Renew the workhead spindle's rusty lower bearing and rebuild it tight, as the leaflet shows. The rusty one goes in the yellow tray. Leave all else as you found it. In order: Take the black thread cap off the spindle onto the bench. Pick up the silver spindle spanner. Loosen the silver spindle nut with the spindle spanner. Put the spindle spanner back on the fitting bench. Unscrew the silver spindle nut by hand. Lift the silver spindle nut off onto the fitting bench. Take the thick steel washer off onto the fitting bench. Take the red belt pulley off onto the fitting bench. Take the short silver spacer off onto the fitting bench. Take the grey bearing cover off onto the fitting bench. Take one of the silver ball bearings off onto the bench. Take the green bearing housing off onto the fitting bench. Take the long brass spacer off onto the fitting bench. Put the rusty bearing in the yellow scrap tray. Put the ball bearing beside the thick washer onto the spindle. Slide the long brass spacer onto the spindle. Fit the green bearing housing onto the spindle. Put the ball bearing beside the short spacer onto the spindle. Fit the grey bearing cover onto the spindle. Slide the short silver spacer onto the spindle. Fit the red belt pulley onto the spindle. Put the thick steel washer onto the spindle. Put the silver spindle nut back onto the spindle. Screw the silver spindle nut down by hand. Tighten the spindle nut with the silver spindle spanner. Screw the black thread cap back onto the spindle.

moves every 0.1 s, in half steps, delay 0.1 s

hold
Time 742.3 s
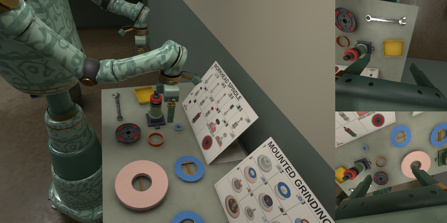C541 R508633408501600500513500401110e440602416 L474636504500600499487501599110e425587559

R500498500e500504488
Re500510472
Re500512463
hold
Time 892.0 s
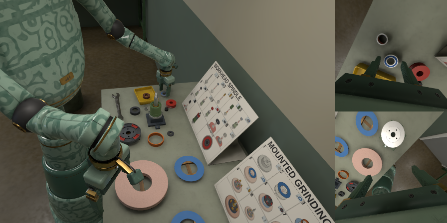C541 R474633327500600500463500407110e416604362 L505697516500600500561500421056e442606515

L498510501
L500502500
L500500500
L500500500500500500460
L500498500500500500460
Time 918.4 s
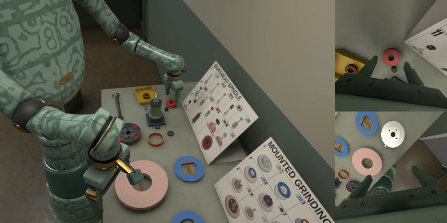C541 R474633327500600500463500407110e415604362 L515688495500600500560500420072e448607507

hold
L499518498
L498536497501498502500
L501536497
L499532498
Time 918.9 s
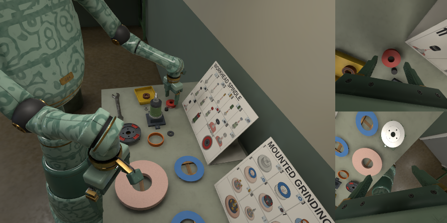C541 R474633327501600500463500407110e415604362 L515694494499600500561500421072e451607503

L498530501
L500524500
L500512500
L500502500
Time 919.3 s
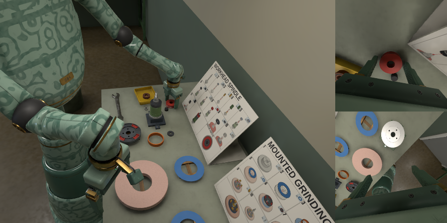C541 R474633327501600500463500407110e415604362 L515700494499600500561500421072e454606500

hold
hold
hold
L500500500500500500460
L500500500500500500460
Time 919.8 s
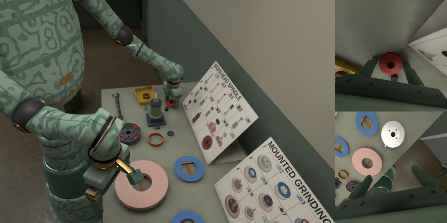C541 R474633327500600500463500407110e415604362 L515700494500600500561500421058e454606500

L499500498500500500460
L499498498500500500490
L500498500500500500490
L500500500500500500490
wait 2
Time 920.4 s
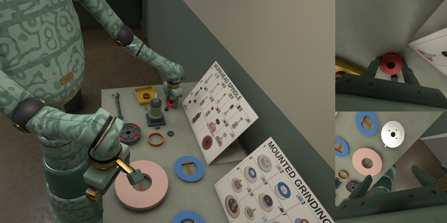C541 R474633327500600500463500407110e415604362 L515700494499600500561501421057e454606500

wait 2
L498470501
L497438499
L496412498
L494396494500500500500e464504534
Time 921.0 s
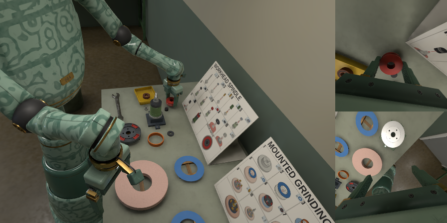C541 R474633327500600500463500407110e415604362 L515691494500600500561500421057e448607506

L493388488
L488390479
L480396465
L471404454
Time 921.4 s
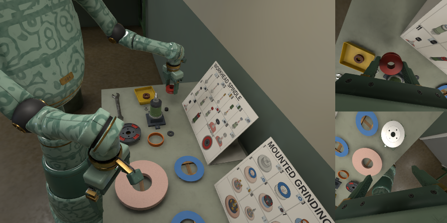C541 R474633327500600500463500407110e415604362 L512667490501600500561500421057e442607512

L459424438
L450448422e488516475
L448472414e484520465
L448490414e483518463
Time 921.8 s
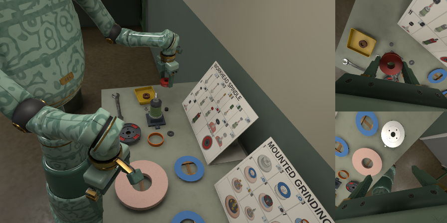C541 R474633327500600500463500407110e415604362 L503652475500600500561500421057e439610508

L458498432e486516469
L470498453
L484498477
hold
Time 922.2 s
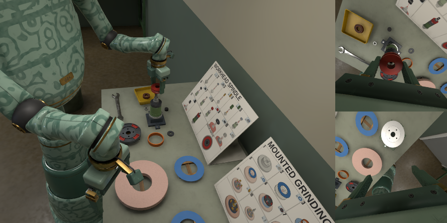C541 R474633327500600500463500407110e415604362 L495652462500600500561501421057e437613503

L500500500
hold
hold
L498514501499500498500
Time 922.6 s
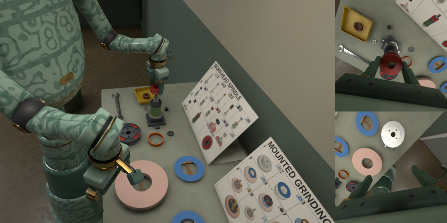C541 R474633327500600500463500407110e415604362 L495652462499600500561501421057e437613503

L499530503
L499538503499502498500
L499542503
L500536500
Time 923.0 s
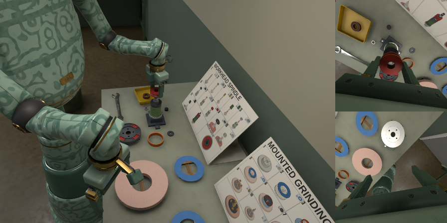C541 R474633327500600500463500407110e415604362 L495659462500600500560500420057e435613503

L500528500
L497522499
L497518499
L500510500
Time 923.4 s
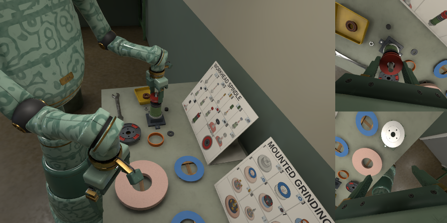C541 R474633327500600500463500407110e415604362 L495665462501600500560500420057e434613504

hold
hold
hold
L500500500500500500515
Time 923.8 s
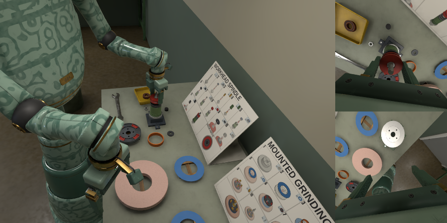C541 R474633327500600500463500407110e415604362 L495666462500600500560500420057e434613504

hold
hold
hold
L498494501
L498470501e497502495
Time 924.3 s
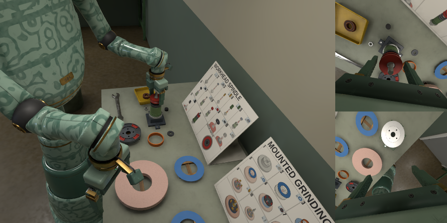C541 R474633327500600500463500407110e415604362 L495666462500600500560500420072e434613504

L499444498
L501428497
L504424495500500500476
L522438474
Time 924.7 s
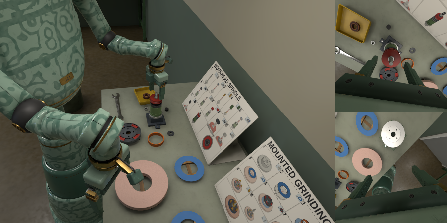C541 R474633327500600500463500407110e415604362 L495654462501600500560499420067e436613503

L544460449e570484469
L559490431e575482450
L564516423
L554552434
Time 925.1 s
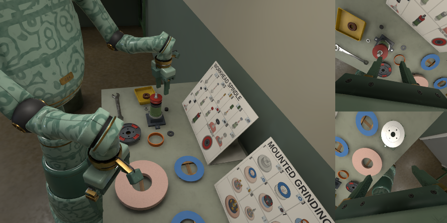C541 R474633327500600500463500407110e415604362 L505648450500600500560500420048e451610492

L541582451
L526600469499500498500
L517606481
L509606488
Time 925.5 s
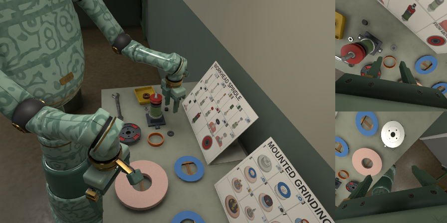C541 R474633327501600500463500407110e415604362 L513666440499600500560501420048e456608483

L506602494
L503580498
L500554500
L498528501
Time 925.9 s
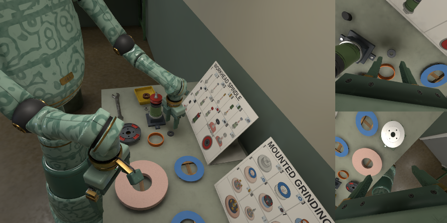C541 R474633327500600500463500407110e415604362 L514686439499600500560501420048e458606477

hold
hold
L500500500
hold
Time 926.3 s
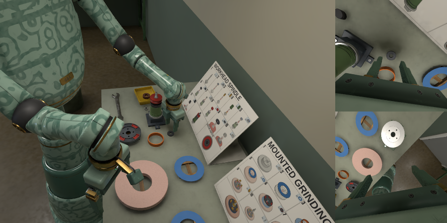C541 R474633327500600500463500407110e415604362 L514688439500600500560500420048e458606477

hold
hold
L500518500500498500500
L500536500
L500540500
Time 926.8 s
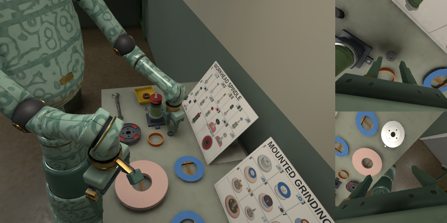C541 R474633327501600500463500407110e415604362 L514692439500600500561500421048e460605474

L499536498
L500530500500500500500
L500520500
L500510500
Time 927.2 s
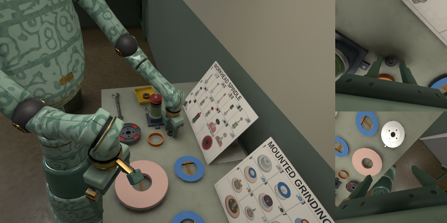C541 R474633327500600500463500407110e415604362 L514699439500600500561500421048e463601467

hold
hold
L501500502500500500460
L500500500500500500460
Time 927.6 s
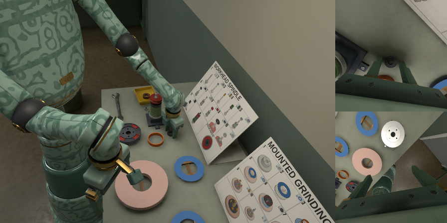C541 R474633327500600500463500407110e415604362 L514700439500600500561500420040e463601466

L498500501500500500460
hold
hold
hold
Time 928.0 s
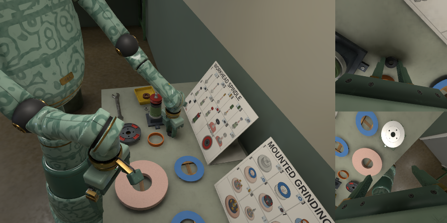C541 R474633327500600500463500407110e415604362 L514700439500600500561500420033e463601466

L500472500
L500442500
L495418503
L493404504
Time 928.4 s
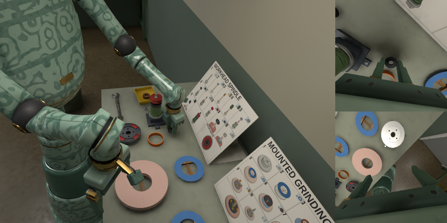C541 R474633327500600500463500407110e415604362 L514689439501600500561499421033e458606477

L492396507
L490394510
L485396518
L477402527
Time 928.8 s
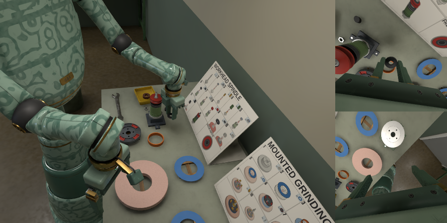C541 R474633327500600500463500407110e415604362 L512666442501600499561499421033e454609486

L462418543501500502500
L451438559
L444466567e451512556
L441490566
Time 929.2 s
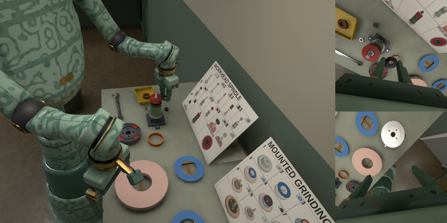C541 R474633327500600500463500407110e415604362 L502652453501600499561499421033e445611498

L452498553
L468500537
L483500519
L494500506
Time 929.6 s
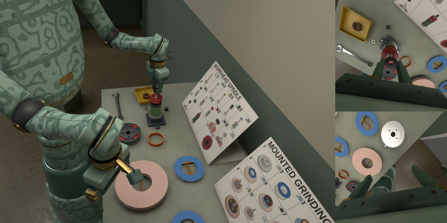C541 R474633327500600500463500407110e415604362 L495652462500600500561499421033e438611506

hold
hold
hold
L498508501
L499516503500502500500
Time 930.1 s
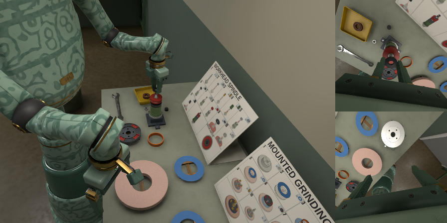C541 R474633327500600500463500407110e415604362 L495652462500600500561500421032e438611506

L499518503
L500514500
L500508500
hold
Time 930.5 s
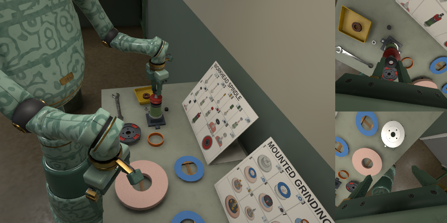C541 R474633327500600500463500407110e415604362 L495656462500600500560500420032e438611506

hold
hold
L498514501
L498528501
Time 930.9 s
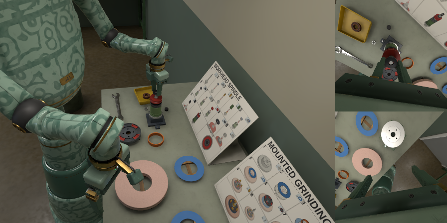C541 R474633327500600500463500407110e415604362 L495657463500600500560500420032e437611506

L500528500e491506492
L500520500
L500510500
hold
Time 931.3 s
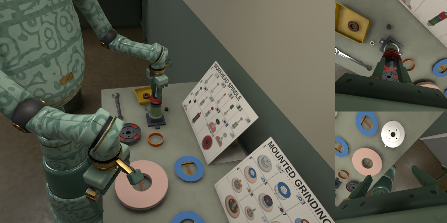C541 R474633327500600500463500407110e415604362 L495662463500600500560500420032e436612505

hold
L498500501502500499516
hold
L498500501500500500500
hold
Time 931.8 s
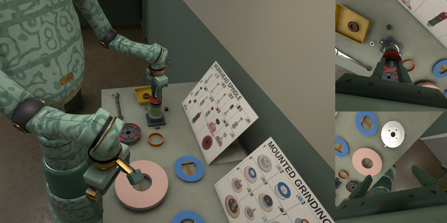C541 R474633327500600500463500407110e415604362 L495662463501600500560500420032e436612505

L500500500
hold
L499486498
L499460498
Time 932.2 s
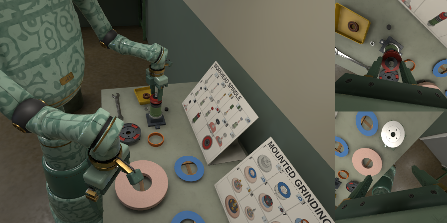C541 R474633327500600500463500407110e415604362 L495662463500600500560500420048e436612505

L498440504500494500500
L496432509500482500500
L488442519500458500482e508486526
L477466532500424500500e497482546
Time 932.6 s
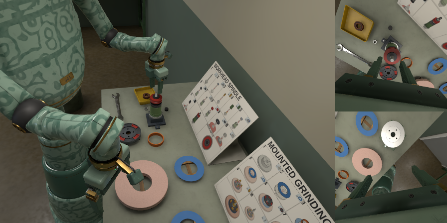C541 R474633327500600500463500407110e415604362 L494649464501600500568499427048e438610509

L469486543500404500500e487478558
L469496546498398501500e473482550
L470506545498400501500e460494530
L469524543500402500500e447504512
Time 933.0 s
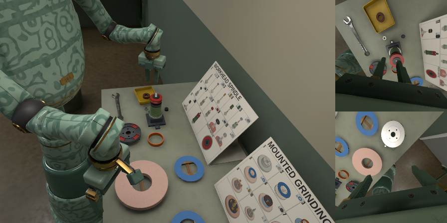C541 R474633328500600500463500407110e415604362 L488646473501600500600499491030e431607519

L473550537501412502500e437514495
L478576529500432500500e439520478
L484596521500452500500
L490604515502470499500
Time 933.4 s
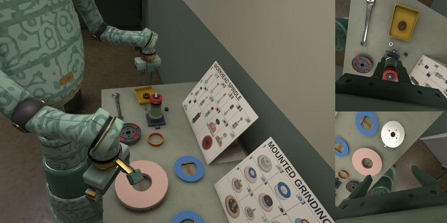C541 R474633327500600500463500407110e415604362 L482660481500600500587500549030e419611516

L496602509502482499500
L496598505500490500500
L498584501499496498500
L500560500
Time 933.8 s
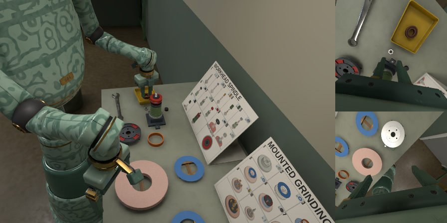C541 R474633327501600500463500407110e415604362 L481682483499600500579501561030e417613512

L500536500
L500514500
hold
hold
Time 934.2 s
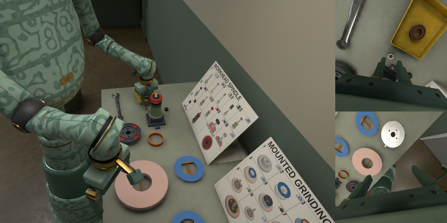C541 R474633327500600500463500407110e415604362 L481689482500600500580500561030e418613511

L500500500
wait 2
L500518500
L498534501500498500500
L497538499
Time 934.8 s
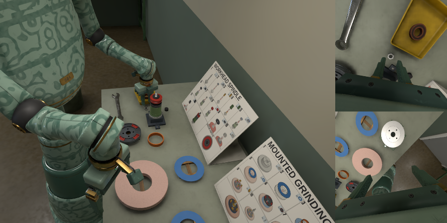C541 R474633327501600500463500407110e415604362 L481692483500600500580500561030e419613510

L500534500
L500528500
L497522499
L497512499
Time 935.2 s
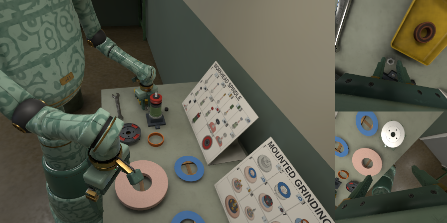C541 R474633327500600500463500407110e415604362 L481699483500600500579500561030e420614508

L500502500
hold
L500498500500500500470
hold
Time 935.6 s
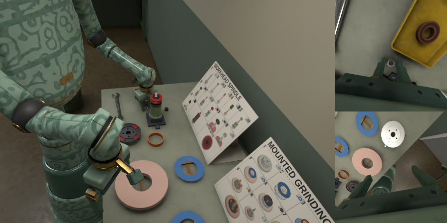C541 R474633327500600500463500407110e415604362 L481700482500600500579500561022e420614508

hold
hold
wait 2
L500470500
L500438500
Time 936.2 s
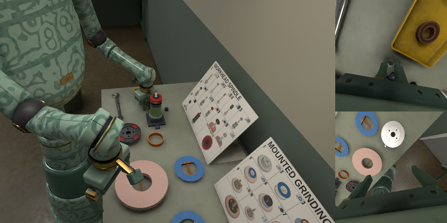C541 R474633327500600500463500407110e415604362 L481697482500600500579500561018e420614509

L499414498500496500500e477494513
L501400497500492500500e481496507
L501392495501486502500
L506390490501478502500
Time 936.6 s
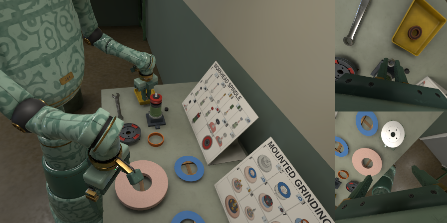C541 R474633327500600500463500407110e415604362 L482676482501600500575500566018e415613511

L510392485501460502500
L516398479501442502500
L521422472500422500500
L526448464502406499500e522526390
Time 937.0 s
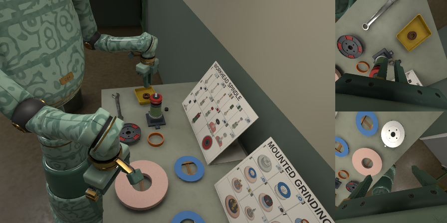C541 R474633327500600500463500407110e415604362 L485655477500600499541500591018e418616501

L528474461502396499500
L528492461500394500500
L527498459500394500500
L525498460502396499500e520494426
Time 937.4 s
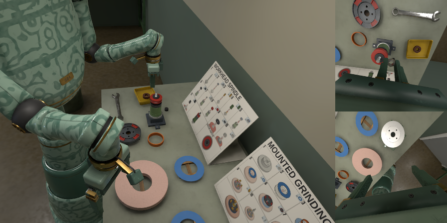C541 R474633327501600500463500407110e415604362 L491652468499600499464500593018e422619476

L523498464501406497500e520494463
L521500472501424497500e517496481
L512500484499456498500e510498490
Le502500496
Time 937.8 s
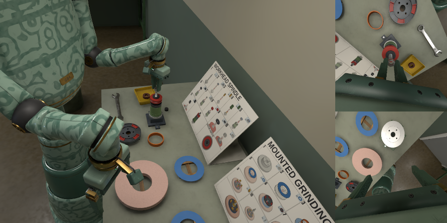C541 R474633327500600500463500407110e415604362 L495652462500600500420500560018e426618470

hold
hold
hold
L496508498
L494518497
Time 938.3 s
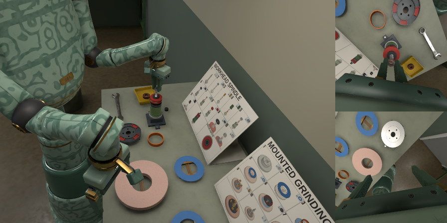C541 R474633327501600500463500407110e415604362 L495652462500600500420500560018e425618470

L495518499
L498514501
L500508500
hold
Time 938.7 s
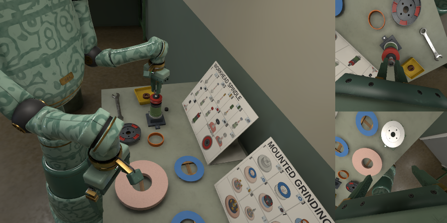C541 R474633327501600500463500407110e415604362 L494655462500600500420500560018e425618473

hold
L500496500
L500488500
L500482500
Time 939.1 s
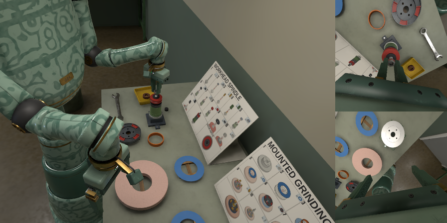C541 R474633327500600500463500407110e415604362 L494655462500600500420500560018e425618471

L500482500e505496488
Le503498494
L498496501
hold
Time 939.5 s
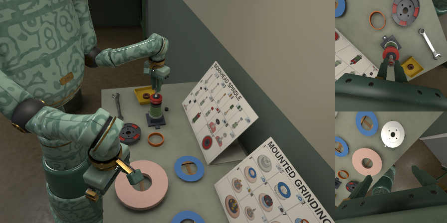C541 R474633327500600500463500407110e415604362 L494652462500600500420500560018e425618470

hold
hold
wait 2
L502508499500498500500
L502516499
